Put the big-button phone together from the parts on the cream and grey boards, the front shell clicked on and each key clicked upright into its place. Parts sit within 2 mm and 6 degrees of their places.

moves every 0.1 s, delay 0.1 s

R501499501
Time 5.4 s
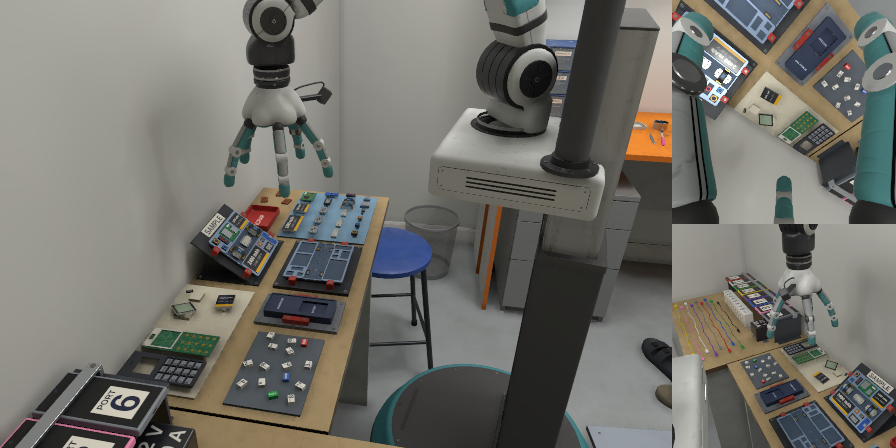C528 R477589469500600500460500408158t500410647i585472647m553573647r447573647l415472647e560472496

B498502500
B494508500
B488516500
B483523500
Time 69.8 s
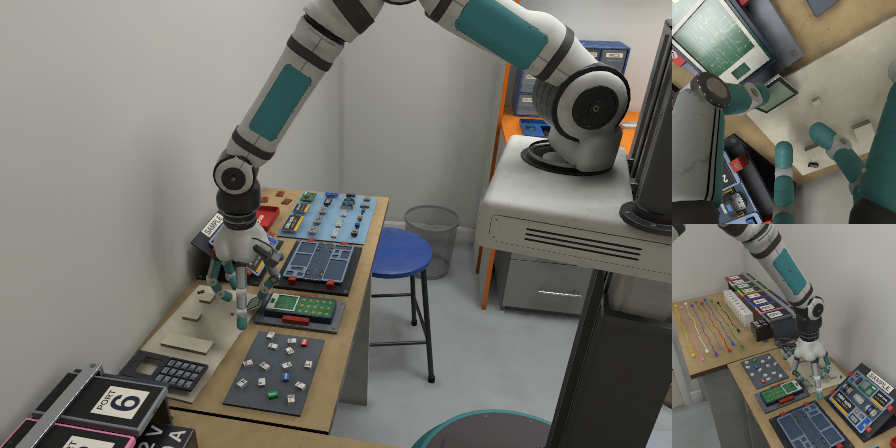C528 R458648460497600501402497520049t500467647i613463629m519526646r481526647l387464629e526507459

R492505502
R492505502
R494506502
R495505501
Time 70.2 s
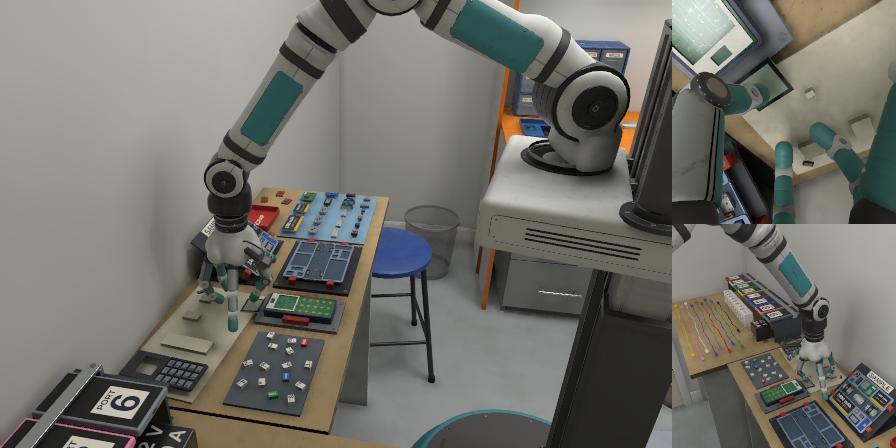C528 R454651461497600501402497520049t500467647i613463629m519526646r481526647l387464629e523512460

R497503501
hold
R503498500
R506496499
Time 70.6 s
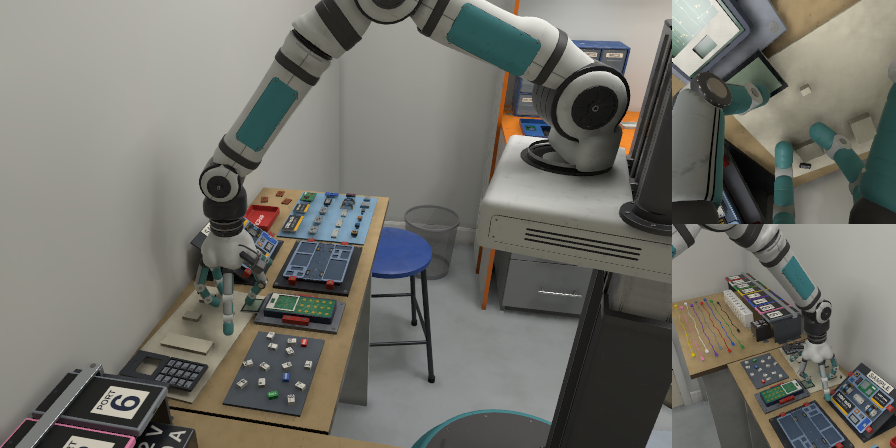C528 R452653461497600501402497520049t500467647i613463629m519526646r481526647l387464629e523513460

R506492499
R505487500
R504485500
R503486500
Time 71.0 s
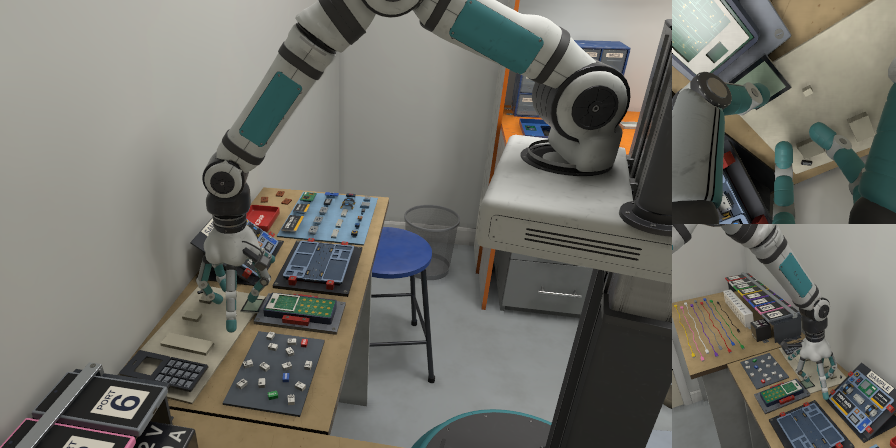C528 R454650461497600501402496520049t500467647i613463629m519526646r481526647l387464629e524510460

R502492500
hold
hold
hold
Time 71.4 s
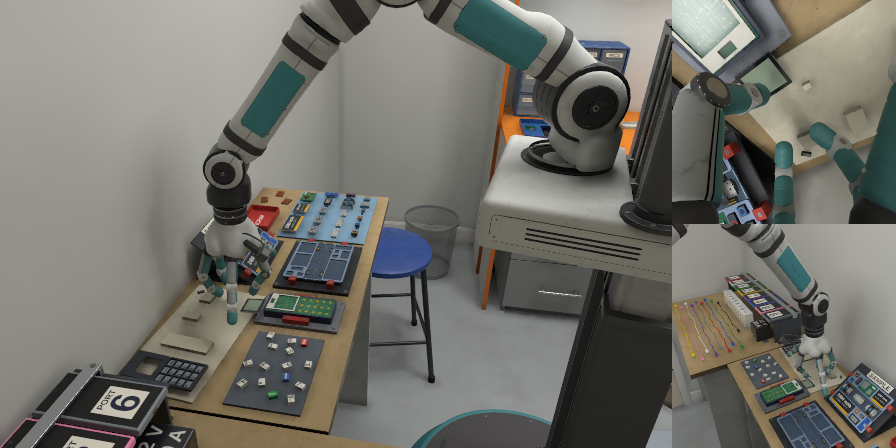C528 R455646461497600501402497520049t500467647i613463629m519526646r481526647l387464629e526508460

R503501501500500502500
R505504500500500504500
R505506500501500504500
R504507500501500503500
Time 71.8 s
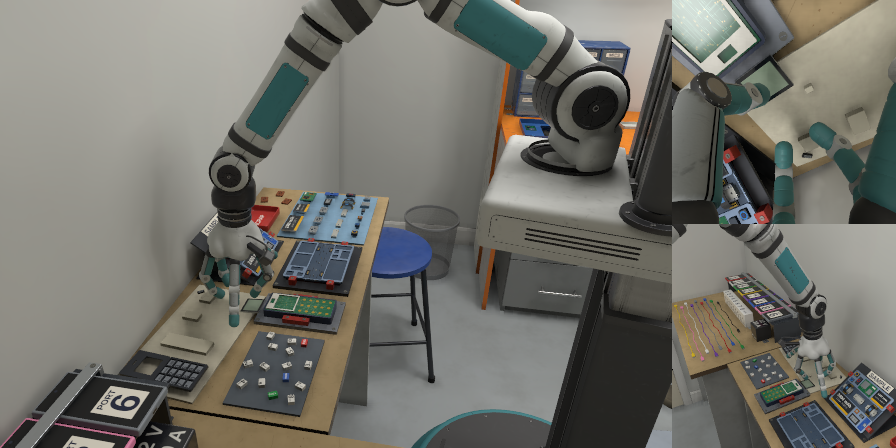C528 R456648461493600501402492520049t500467647i613463629m519526646r481526647l387464629e526507460

R503509500501500503500
R502510501500500503500
R501508501500500502500
R500504501
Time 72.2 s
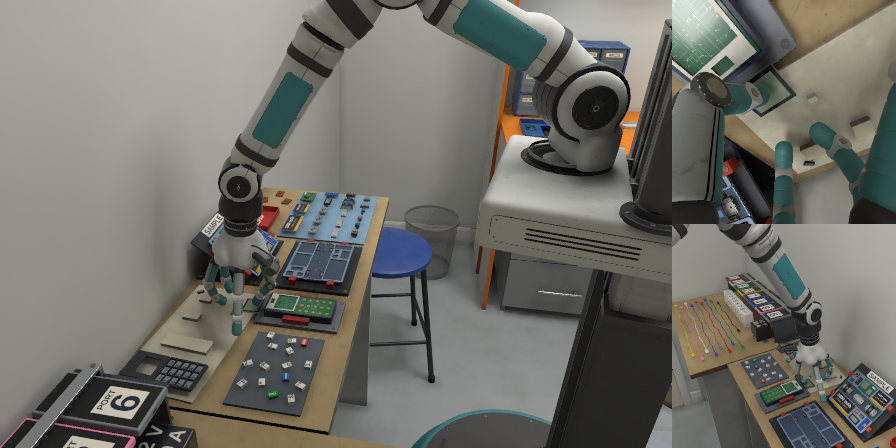C528 R456652461489599502403489520048t500468646i613463629m519526646r481526647l387464629e525509459

R497503501
R494503502t500498501
R491502503
R491502503t500497501
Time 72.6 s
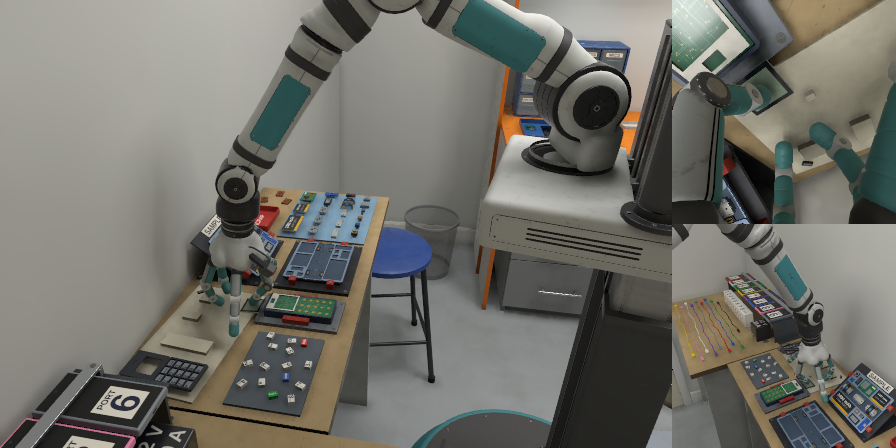C528 R453652461490599502403489520048t500468646i613463629m519526646r481526647l387464629e524511460

R491502503
R492501502t500497502
R495499501
R498495501
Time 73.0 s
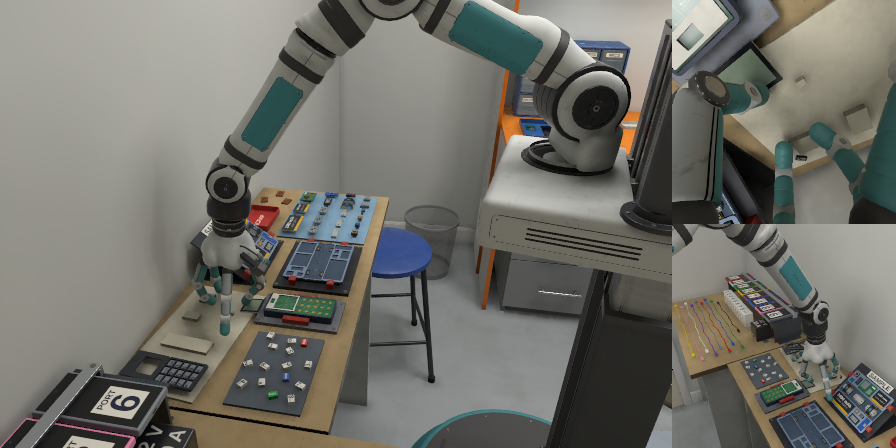C528 R450652462490599502403490520050t500466647i613463629m519526646r481526647l387464629e523512460

R501489501t500499501
R502484501t500501500
R501487500t500502499
hold
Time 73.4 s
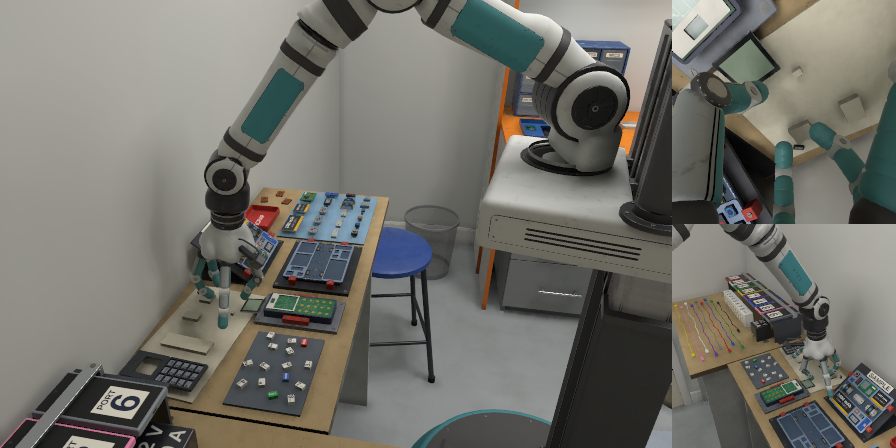C528 R450648462489599502403489520050t500466648i613463629m519526646r481526647l387464629e525510460

hold
hold
R504495500499511500500t500502500m500499500r501499500
R507492500497524499500t500502499
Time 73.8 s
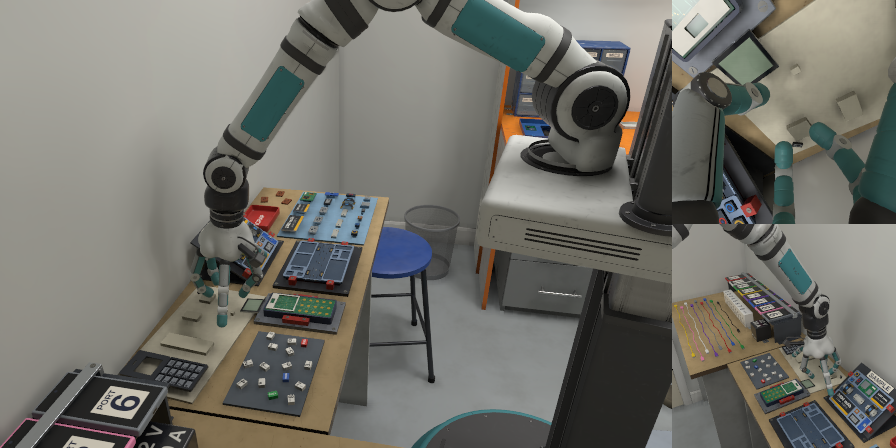C528 R450647462489599502404489526049t500467647i613463629m519526646r481526647l387464629e525509460

R510493499496536497500t500505498i496501504m498497499r502497499l502501502
R513497499495546496500t500502500i500500501m499499500r501498500l500499500
R514499499496551496500t500502500i499500501r501498500l501500500
R514499500497552496500t500498501i501500499m500501501r500500501l499500499
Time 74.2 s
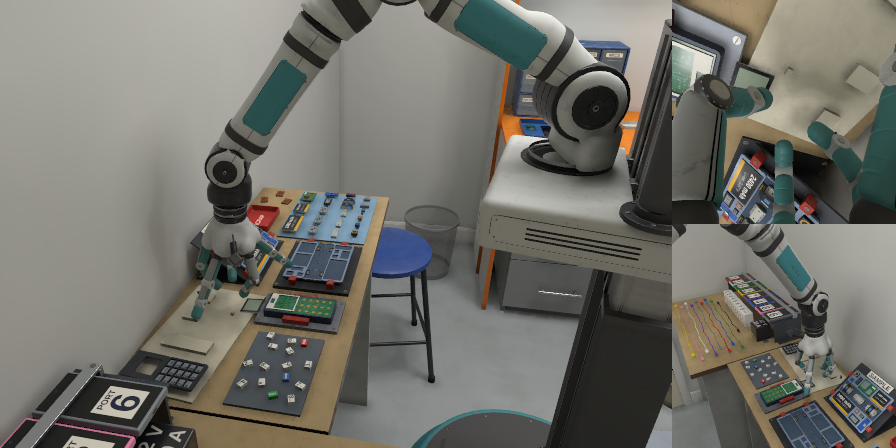C528 R455646461495600501438496579044t500471646i612464630m518525646r482524646l388463630e526507460

R514499499498552496500t500499500m500500501
R514499499498552495500i502499498
R512499499499546496500m499499500l497499497
R510499499500538497500
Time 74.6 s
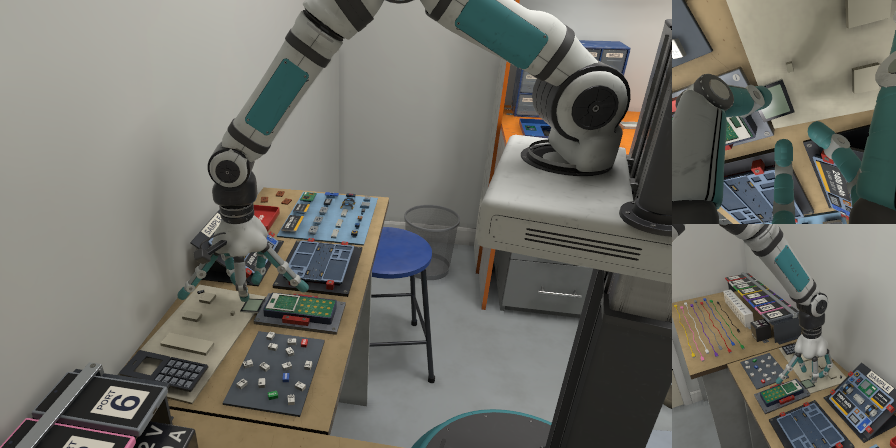C528 R460646460502600499508500600045t500470646i612464630m518525647r482524647l389464631e527506460

R507499499500524498500i501500499
hold
hold
R502507501
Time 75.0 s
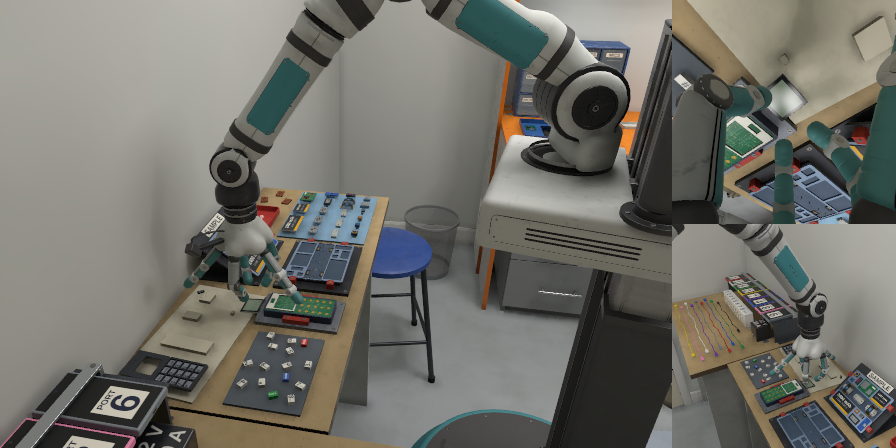C528 R462646460504600499529500596044t500470646i612464630m518524647r482524647l389464631e527506460

R502515501500499500500i502499498
R502516501
R502512500500499500500
R502507500
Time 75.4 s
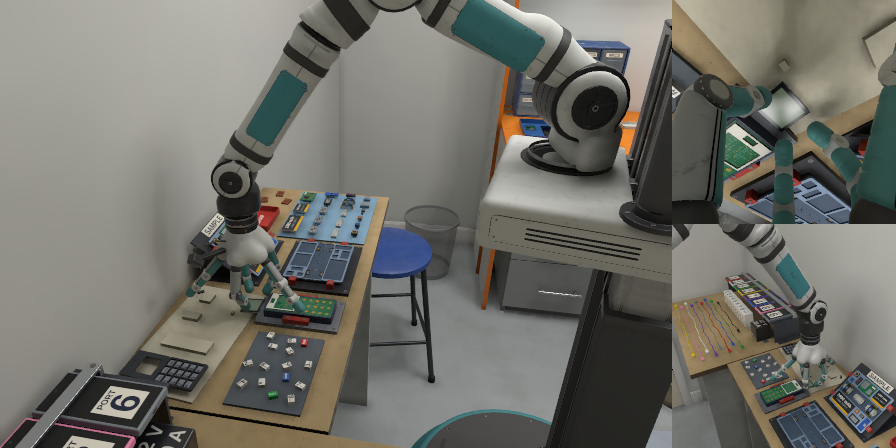C528 R462652460504600499528500596044t500470646i613463629m518524647r482524647l389464631e525509460

R502505500
hold
Rr499500500
hold
Rt500502501m498497500r501496500l498499498
Rt500506501m497495500r502495500
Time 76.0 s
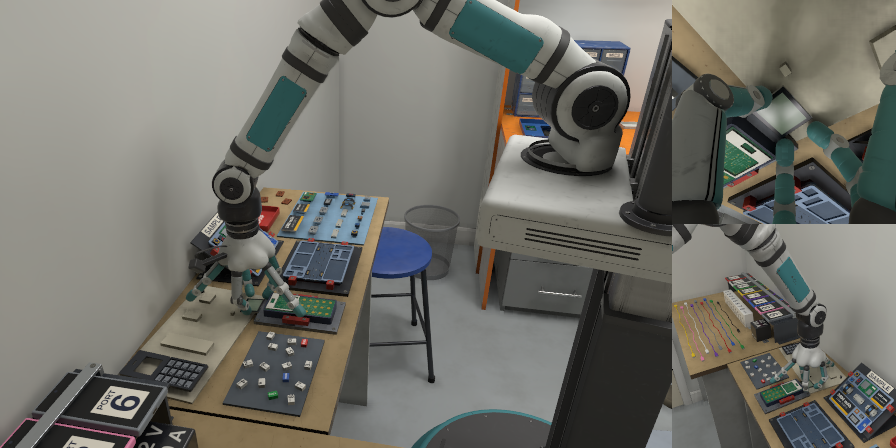C528 R462654460504600499528500596044t500470646i613463629m518524647r484524647l389464631e524511460

Rt500509500r502495500
Rt500506500m497495500r502495500
R501500501t500505500m497496500r503495500
Rt500503498i499500501m498497498r501496498l501500500
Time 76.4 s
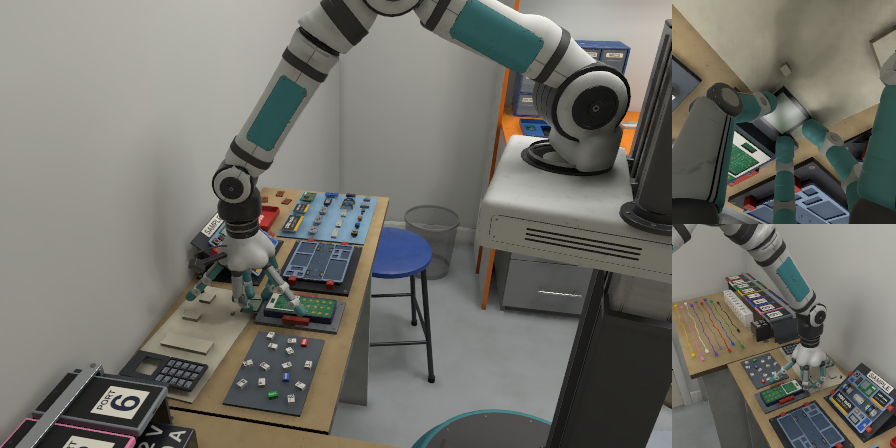C528 R462653460504600499528500596033t500476648i613463629m515520648r486521648l387464629e524511460

Rt500505497i496501503m497496497r502495497l503501503
Ri494502505l505501504
Ri494502505l504501503
R501499500i494502505l503501503
